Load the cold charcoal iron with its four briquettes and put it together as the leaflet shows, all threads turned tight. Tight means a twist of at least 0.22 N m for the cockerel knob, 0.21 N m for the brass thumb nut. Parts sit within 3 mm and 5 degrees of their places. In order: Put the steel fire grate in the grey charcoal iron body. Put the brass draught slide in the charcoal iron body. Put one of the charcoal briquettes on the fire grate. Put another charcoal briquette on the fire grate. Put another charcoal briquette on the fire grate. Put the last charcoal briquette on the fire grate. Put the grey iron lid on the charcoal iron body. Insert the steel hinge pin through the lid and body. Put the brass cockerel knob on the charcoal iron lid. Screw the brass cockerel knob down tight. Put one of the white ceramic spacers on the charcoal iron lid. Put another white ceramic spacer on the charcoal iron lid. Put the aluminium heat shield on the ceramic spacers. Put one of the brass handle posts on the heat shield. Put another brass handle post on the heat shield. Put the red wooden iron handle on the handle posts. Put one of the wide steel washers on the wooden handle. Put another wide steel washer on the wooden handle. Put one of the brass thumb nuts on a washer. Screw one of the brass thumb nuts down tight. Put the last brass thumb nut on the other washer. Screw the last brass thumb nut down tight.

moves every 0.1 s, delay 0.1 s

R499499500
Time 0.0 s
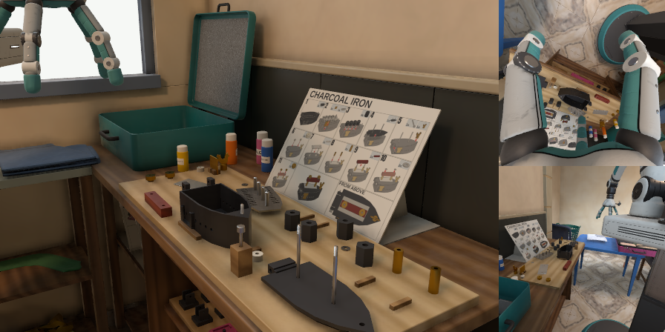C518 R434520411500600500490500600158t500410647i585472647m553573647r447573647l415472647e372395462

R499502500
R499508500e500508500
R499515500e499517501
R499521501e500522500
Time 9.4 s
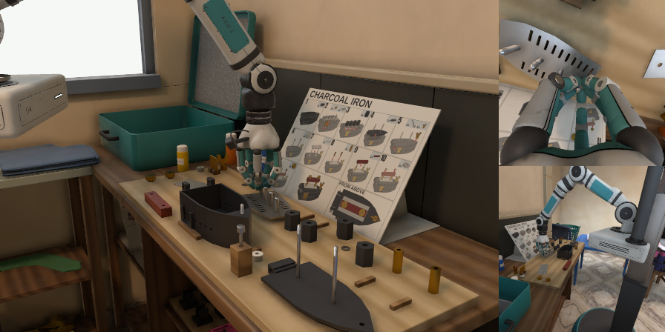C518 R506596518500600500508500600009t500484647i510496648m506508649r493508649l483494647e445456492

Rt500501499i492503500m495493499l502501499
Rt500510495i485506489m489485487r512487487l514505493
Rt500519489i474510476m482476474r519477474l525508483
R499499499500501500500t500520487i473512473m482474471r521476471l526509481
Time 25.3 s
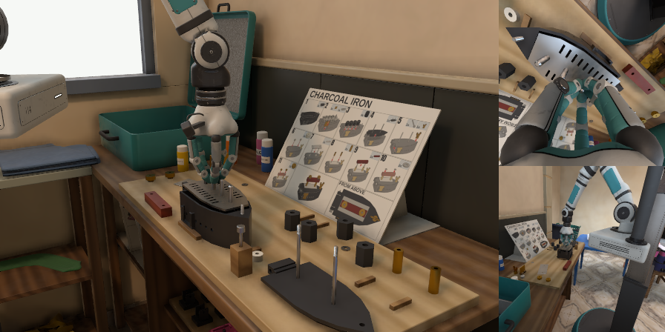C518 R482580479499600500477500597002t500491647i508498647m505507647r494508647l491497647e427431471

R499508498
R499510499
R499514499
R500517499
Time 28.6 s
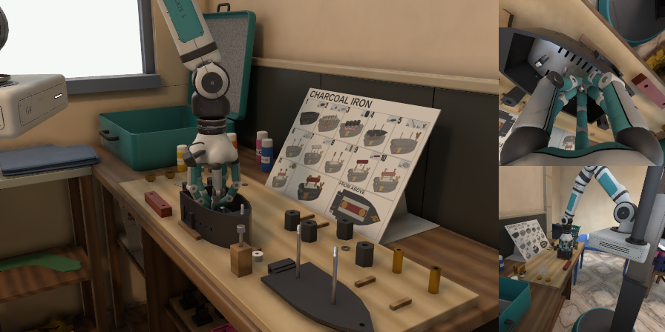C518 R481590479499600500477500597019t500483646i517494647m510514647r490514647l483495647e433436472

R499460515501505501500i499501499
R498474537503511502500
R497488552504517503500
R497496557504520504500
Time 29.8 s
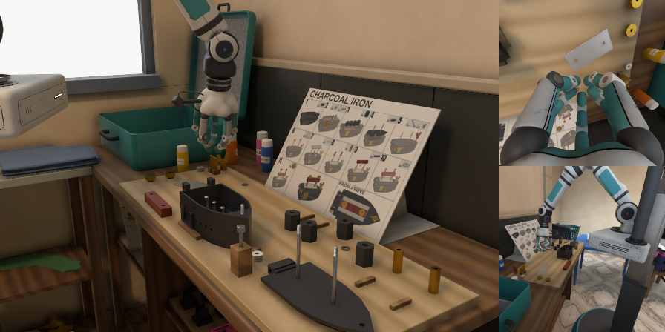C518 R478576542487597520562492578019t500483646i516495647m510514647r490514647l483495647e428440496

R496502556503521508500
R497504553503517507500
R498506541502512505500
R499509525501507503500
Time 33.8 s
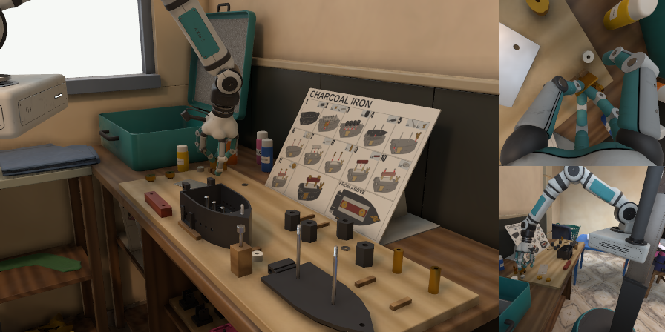C518 R477596571483594529586500551003t500493644i558481647m507509644r493509644l442481647e435459511

hold
hold
hold
R499495500
R499490500
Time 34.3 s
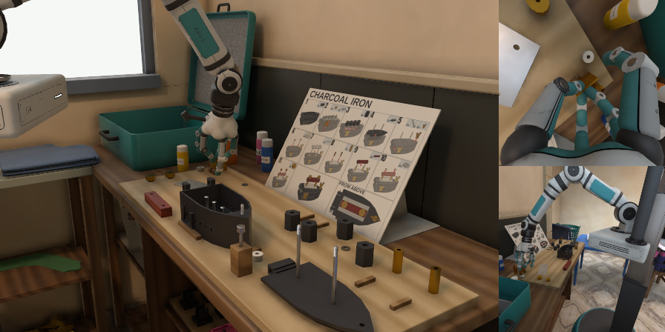C518 R477595571483594529586500551003t500494645i558481647m506509644r493509644l442481647e435459511

R499485499
R499481498
R500468498
R499457495
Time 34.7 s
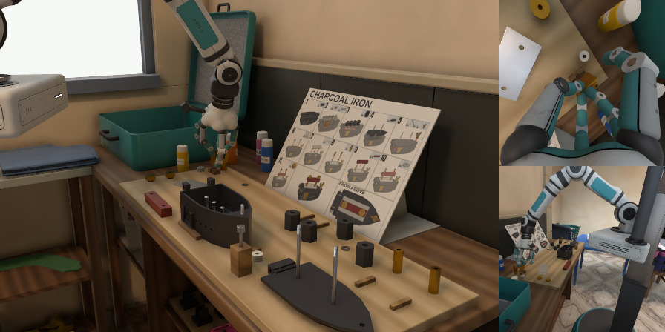C518 R477586571483594529586500551003t500494645i558481647m506509644r493509644l442481647e432453509

R497460476
R495471455
R495481445
R494488442
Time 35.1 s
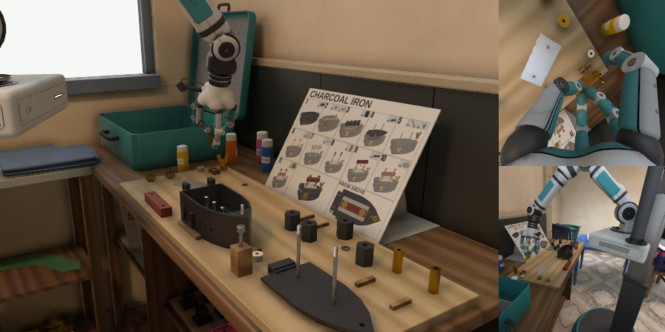C518 R475572555483594530586499551003t500494645i558481647m506509644r493509644l442481647e427440498

R493491440
R494491440
R494492440
R494493440
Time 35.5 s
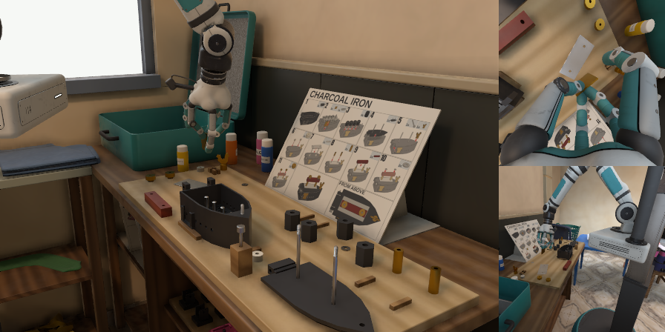C518 R473569529483594530586499551003t500494645i558481647m506509644r493509644l442481647e423431484

R494495439
R493497439
R493499439
R494500439
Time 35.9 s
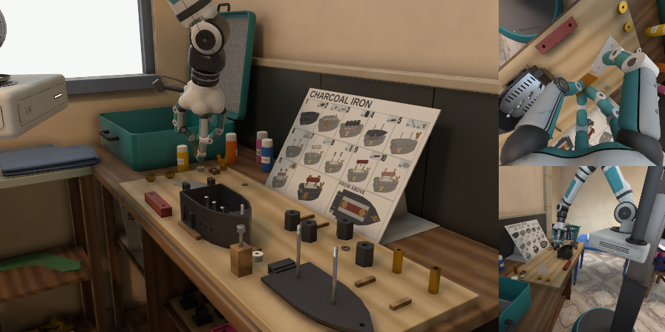C518 R470567503483594530586499551003t500494645i558481647m506509644r493509644l442481647e420427472

R494501439
R494503441
R495510447
R496517456
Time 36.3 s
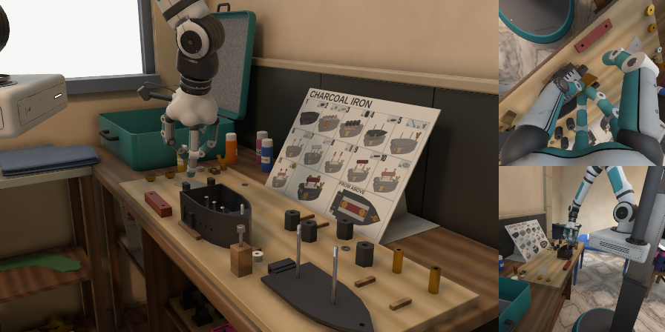C518 R468569478483594530586499551003t500494645i558481647m506509644r493509644l442481647e421427462

R497520474
R498518491
R499511499
hold
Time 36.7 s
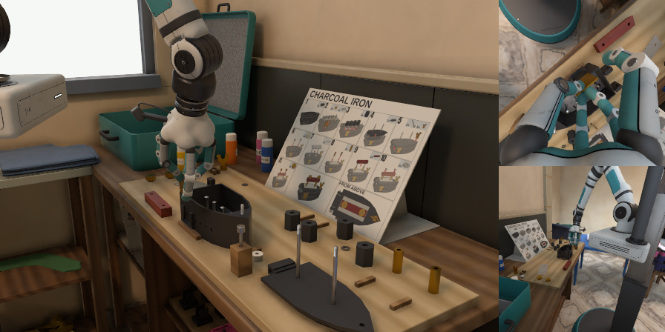C518 R467577471482594530586500551003t500494645i558481647m506509644r493509644l442481647e426430458

hold
hold
hold
R500499500
hold
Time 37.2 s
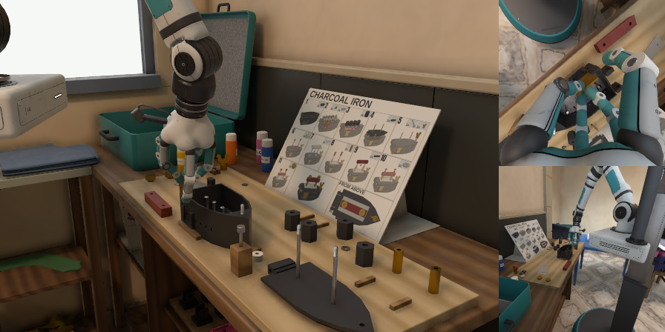C518 R467577471483594529586500551003t500494645i558481647m506509644r493509644l442481647e426430458

hold
hold
R501504503497500499500
R504508506494499499500
R503511505494499500500
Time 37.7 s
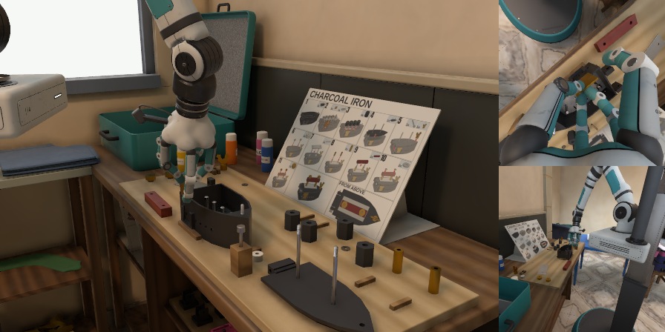C518 R468578472483595526586501551003t500494645i558481647m506509644r493509644l442481647e427431460

R502512503494499500500
R500509501
R499506500
R498503501
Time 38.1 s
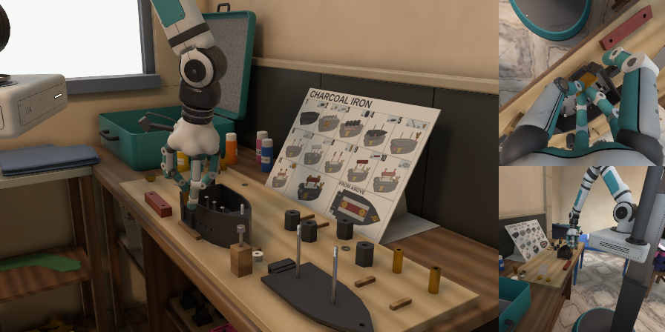C518 R469583474483597519585505552003t500494645i558481647m506509644r493509644l442481647e430434462

R498501502
R499501500503500501500
R500502497506500503500
R501503495507500504500
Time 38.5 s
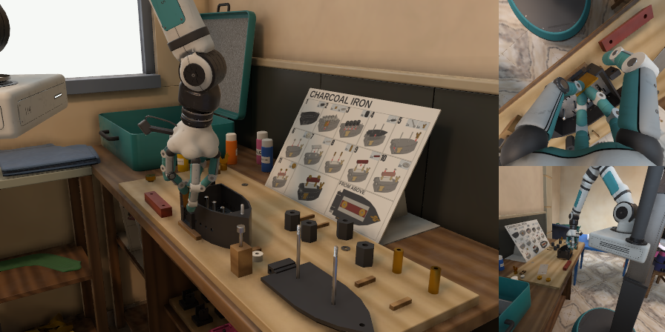C518 R469584474481596522585504552003t500494645i558481647m506509644r493509644l442481647e432435461

R502502496507500504500
R501501497
R500501498
R499500499
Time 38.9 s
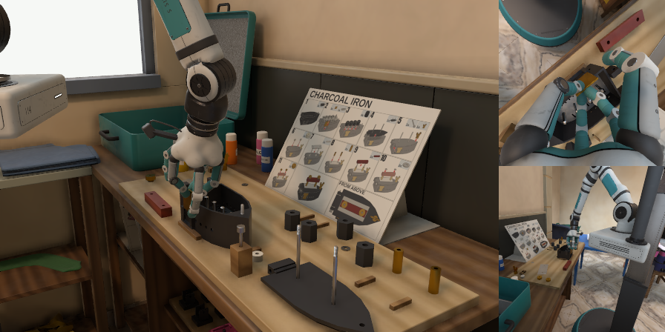C518 R470585473477593529585504553003t500494645i558481647m506509644r493509644l442481647e435438459

hold
hold
Rt500496500m502502500r498502500
hold
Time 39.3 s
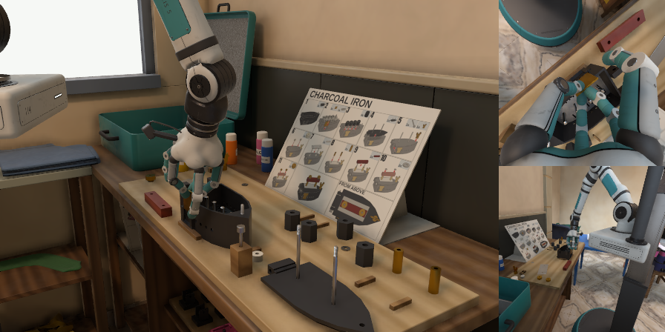C518 R470585473477593529585504553004t500493645i558481647m507509644r493509644l442481647e435438459

Rt500496500m502502500r498502500
Rt500496500m501503500r499503500
Rt500495501m502504501r498504501
Rt500496502m501502502r499502502
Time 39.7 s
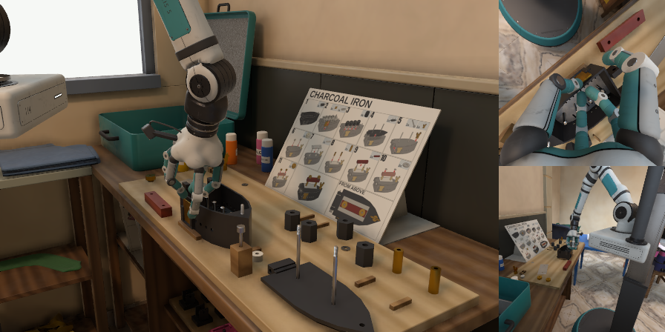C518 R470585473477593529585504553013t500487645i558481647m509512644r491512644l442481647e435438459

Rm500500501r500500501
Rt500499501
Rt500499500m500499501r501499501
Rm500500501
Rr500500501
Rm500501501
hold
R499496500497500497500
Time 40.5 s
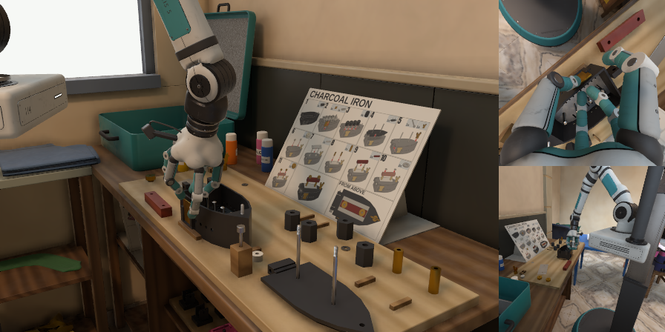C518 R470585473477593529585504553016t500484646i558481647m509513646r491512646l442481647e435438459

R499492500492500494500
R497486501485501489500
R497483501481501486500
R498485501484501487500
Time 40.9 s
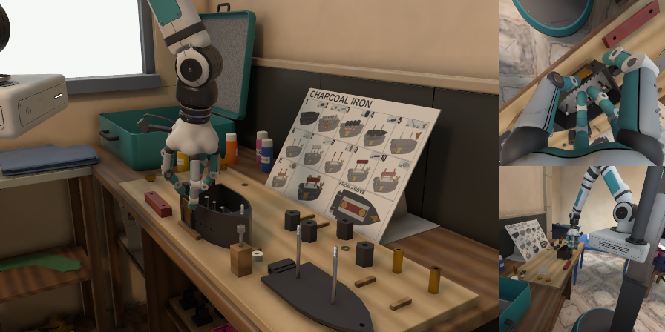C518 R469581473492599510586502551016t500484646i558481647m509514647r491512646l442481647e425429465

R499490501489501491500
R499495500
R500498499499500499500
hold
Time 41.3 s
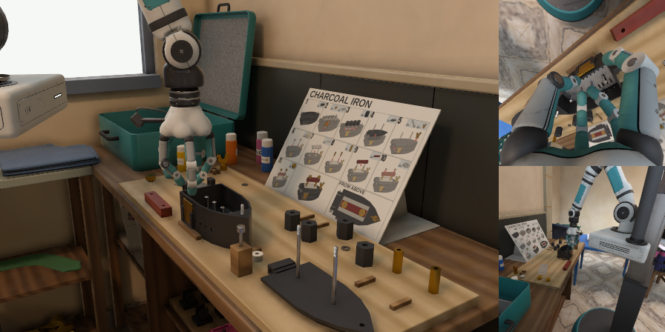C518 R470578473500600500586500551016t500484646i558481647m509514647r491512646l442481647e420426468

hold
Ri501500500r499501500l499500500
Rt500489504i508497501m506508504r493509504l492497500
Rt500467508i524492499m520527508r479528508l476492499
Rt500447505i539487493m532543505r471540506l462488493
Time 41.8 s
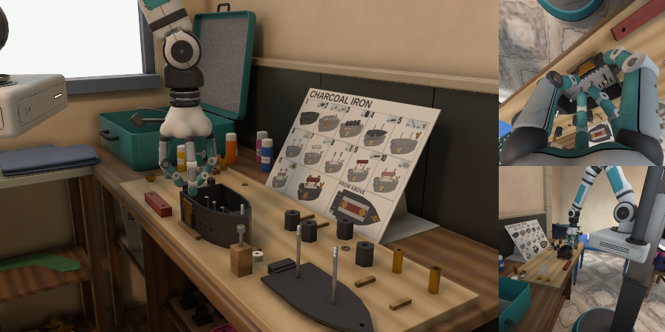C518 R470578473500600500586500551041t500470651i568478648m516523651r483523651l432478647e420427468

Rt500443497i539488487m533545498r465548497l463488489
Rt500460493i530490483m523532494r474536493l471491486
Rt500477493i514496490m515520493l483494488
Ri509497493r494509496l490497492
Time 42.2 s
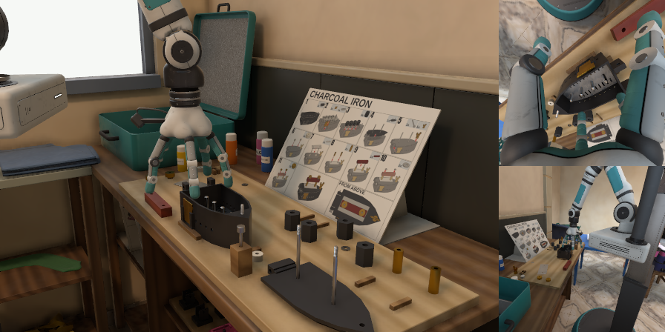C518 R470578473500600500586500551156t500412648i609465633m549568649r449570648l392465634e420427468

Rm504505497
hold
Rt500507500m499500499r501499499
R504494500500501500500t500512501m497496500r503496500
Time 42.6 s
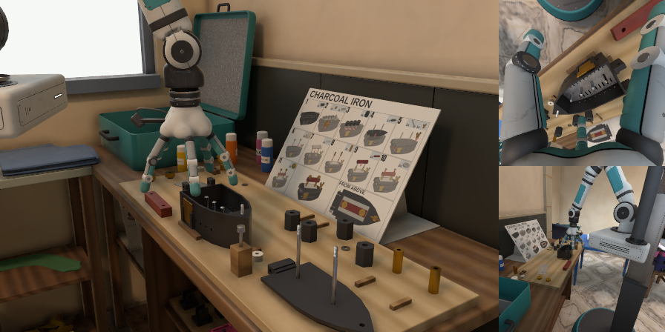C518 R470578473500600500586500551158t500409646i612464630m553572647r447573647l387463629e420427468

R513490500500504500500t500513500m495494500r505494500
R529490500500509500500t500510500m495492500r505492500
R545493500500514500500t500507500m494492500r506492500
R555496501500518500500t500505500m494492500r506492500
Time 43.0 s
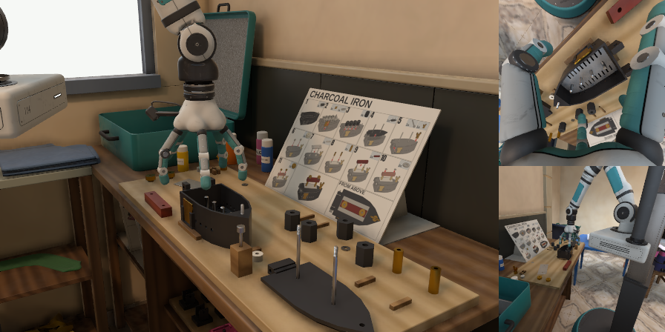C518 R482574473500600500592500539138t500425647i612464630m546563647r454563647l387464629e424429468

R559498502500521500500t500504500m494492500r506492500
R559499502500523499500t500504500m494491500r506491500
R558501501500523499500t500506500m494491500r506491500
R553508501500520499500t500507500m494491500r506491500
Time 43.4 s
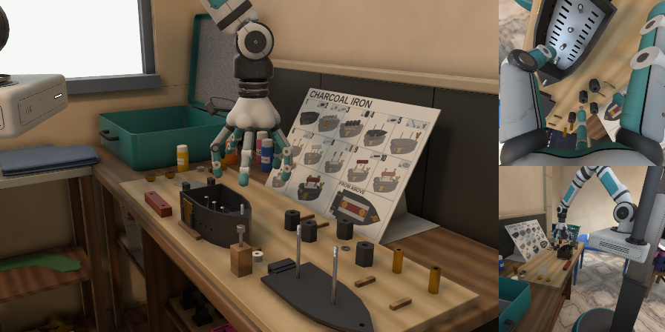C518 R509574474499600500600501506117t500431647i612464630m538553647r462553647l387464629e437440469

R545515500500516499500t500507500m493491500r507491500
R527518500500510499500t500507500m493491500r507491500
R510516499500505499500t500507500m493491500r507491500
R501509499t500508500m493491500r507491500
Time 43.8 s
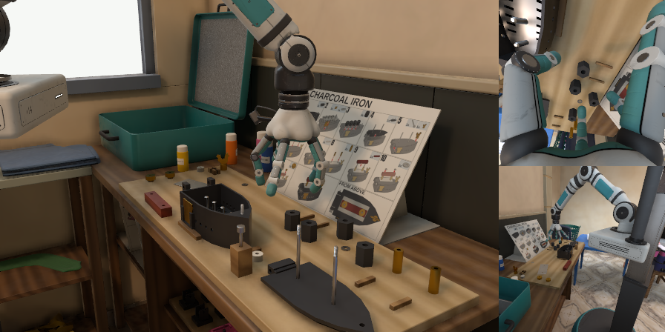C518 R522582475499600500599501488093t500440647i612464630m530542647r470542647l387464629e447451469

Rt500508500m493491500r507491500
Rt500509500m493490500r507490500
Rt500510500m493490500r507490500
Rt500511500m493490500r507490500
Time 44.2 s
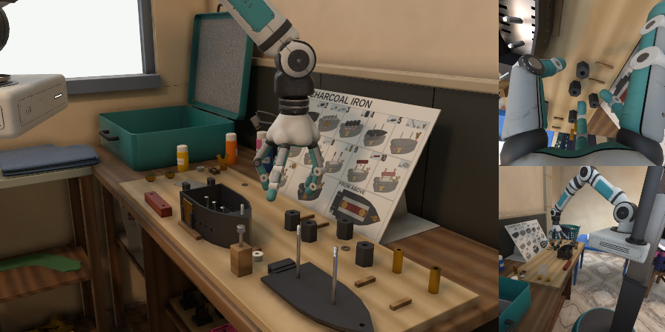C518 R522583475500600500599500488070t500450647i612464630m523532647r477532647l387464629e447451469

Rt500511499m496495499r504495499
Rt500511499m497495499r503495499
Rt500511500
Rt500503500m499499500r501499500
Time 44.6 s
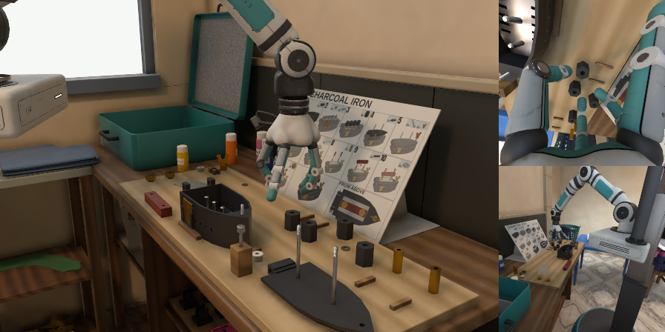C518 R522583475500600500599500488048t500464646i612464630m518524646r482524646l387464629e447451469

Rt500505498i499500500m496494498r505494498l501500501
Rt500501500i501500499m499500500r501500500l500500499
Rt500504501
Rr498502501
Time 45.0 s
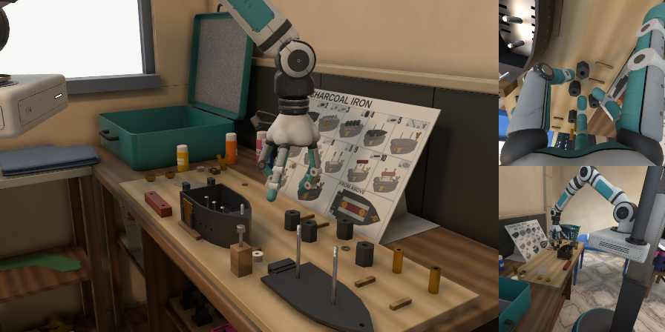C518 R522583475500600500599500488041t500469646i610464632m516522646r484522646l389464631e447451469

Rt500506497i502499498m497496498r503496498l499500499
Rt500501500i504499496m501500501r499500501l498499498
Ri503499497m501501501r499501501
hold
Ri503499497l496499496
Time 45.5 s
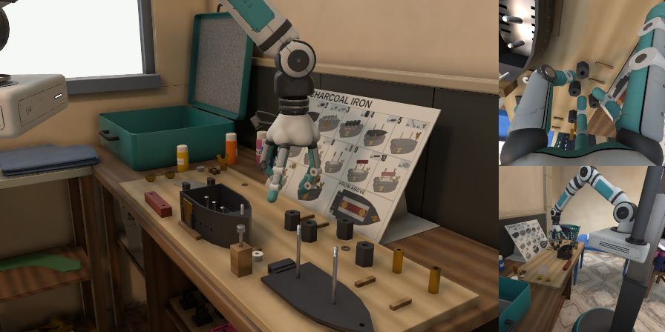C518 R522583475500600500599500488040t500472647i611464631m516523647r484523647l391464633e447451469

hold
R499501499
R500509500
R500518500
R500525500500501500500
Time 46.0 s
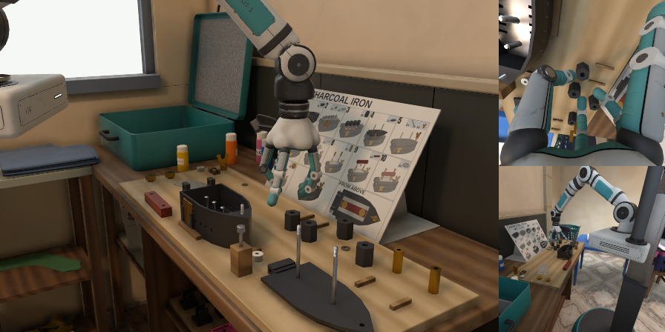C518 R523586475500600500599500488040t500472647i611464631m516523647r484523647l391465633e448452469

R499528499
R499523499
R499514499
R499506499
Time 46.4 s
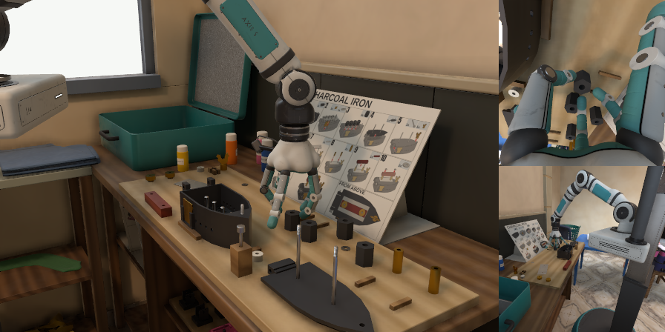C518 R523597475500600499599500488040t500472647i611464631m516523647r484523647l391465633e452460470

hold
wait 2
Rt500506500m498496501r503496501
hold
Rm497496501
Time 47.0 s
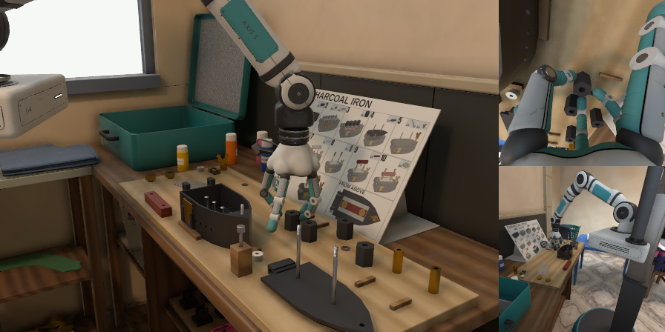C518 R523598475500600500599500488036t500475647i611464631m516521647r484521648l391465633e453461470

Rm497497500r503496500
Rm497496500r503496500
Rm497496499
Rt500501499m497496499r503496499
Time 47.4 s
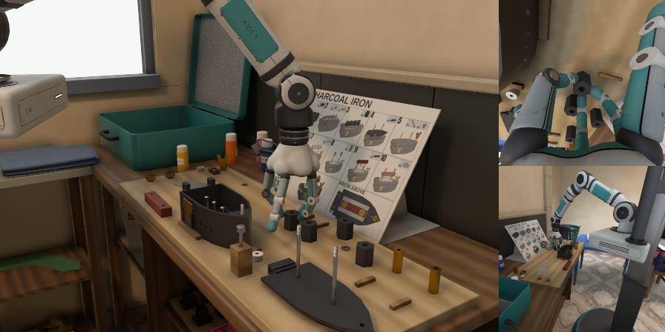C518 R523598475500600500599500488029t500477647i611464631m513518648r487518649l391465633e453461470

Rt500502498m496496499r503495499
Rt500504498
Rt500506498m496495499
Rt500507498
